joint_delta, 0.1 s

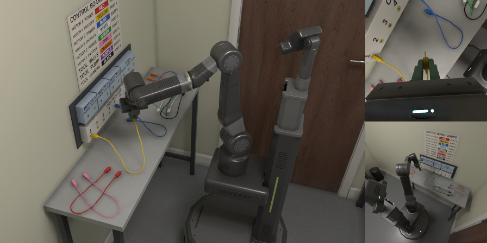R joints -36 18 82 -20 81 93, 493 147 180, 20 -28 -94, -80 -60 0, 13. Torso joints 274. Base. Camera -84 1382 1177, 22 -77 -60, -96 -29 1

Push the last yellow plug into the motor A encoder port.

R513495461509478317487 B500500500
